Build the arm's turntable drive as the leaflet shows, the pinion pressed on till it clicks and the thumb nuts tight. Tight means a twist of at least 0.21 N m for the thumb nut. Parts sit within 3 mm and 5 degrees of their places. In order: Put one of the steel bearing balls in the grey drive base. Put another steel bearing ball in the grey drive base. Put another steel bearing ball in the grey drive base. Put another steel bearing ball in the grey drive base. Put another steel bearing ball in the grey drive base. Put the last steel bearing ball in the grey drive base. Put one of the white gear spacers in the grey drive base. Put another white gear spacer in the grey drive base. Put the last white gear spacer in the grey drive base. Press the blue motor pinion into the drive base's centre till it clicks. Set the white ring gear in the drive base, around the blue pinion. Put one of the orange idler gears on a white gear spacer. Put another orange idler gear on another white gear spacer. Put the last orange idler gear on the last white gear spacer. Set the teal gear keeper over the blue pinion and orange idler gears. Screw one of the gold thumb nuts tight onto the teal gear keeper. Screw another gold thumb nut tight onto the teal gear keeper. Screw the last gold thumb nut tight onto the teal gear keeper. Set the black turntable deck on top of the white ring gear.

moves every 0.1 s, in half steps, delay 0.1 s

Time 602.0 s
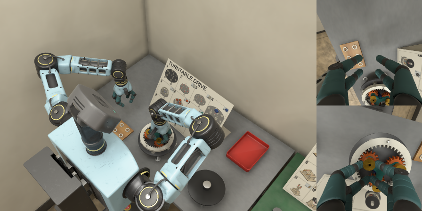C552 R493799436500600500416500554020t518482630i519518631m481506626r481496626e533708382 L448789485500600500586500551029t518522631i519477631m481478631r481522631e374720478

hold
R500498497500496500500t500516494i499475489m500487493r500513493
R498498499500492500500t500505498i500491497m500495498r500505498
R497498500500480500500t500499500i500501500m500501500r500499500
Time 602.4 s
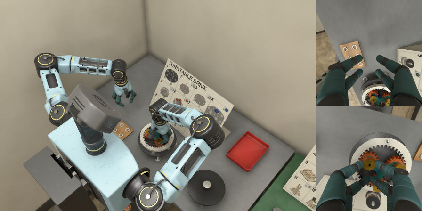C552 R493799436500600500416500554020t518482630i519518631m481507627r481496626e533708382 L448789485500600500586500551029t518522631i519477631m481478631r481522631e374720478

R494498501500466500500t500497500i500503500m500503500r500497500
R490500500501430498500t500497500i500503500m500503500r500497500
R484500500500396500500
R480500497500370500500
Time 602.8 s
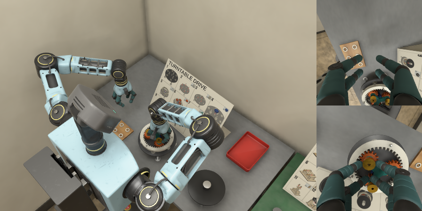C552 R492799437500600500402500521028t518478630i519522631m481510627r481492627e533709383 L448789485500600500586500551029t518522631i519477631m481478631r481522631e374720478

R478498496500360500500t500502500
R479500491500358500500t500501500m500507502r500491502
R480498487500358500500m500509503r500489503
R484500482500358500500t500499500m500509503r500489503
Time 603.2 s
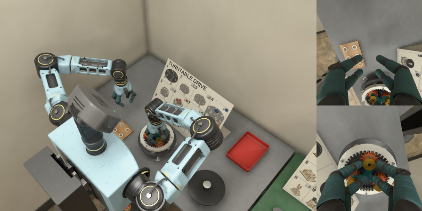C552 R488799436500600499418500443027t518479630i519522631m481515629r481486628e533712384 L448789485500600500586500551029t518522631i519477631m481478631r481522631e374720478

R486498479500358500500
R492498478502358501500r500496501e507504495
R496500476500358500500m500502501r500497501
R501500476500358500500m500502501
